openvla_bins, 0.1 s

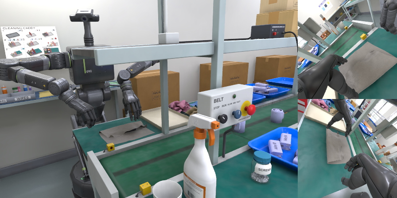R -303 124 1009, 5 96 27, 99 -2 -11, 26, tips 15 26 125, 21 67 125, 4 67 125, -13 68 121, -28 69 109. L -105 90 1115, 6 97 26, -40 -21 89, 96, tips 15 12 123, 21 -104 125, 3 -107 126, -13 -107 122, -28 -104 102. Base. Camera 461, -5 -96 -27

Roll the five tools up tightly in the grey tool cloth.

127 129 127 128 125 127 68 128 128 128 128 128 128 128 128 128 128 128 128 128 128 128 126 129 126 128 121 126 255 128 128 128 128 128 128 128 128 128 128 128 128 128 128 128 128 128 128
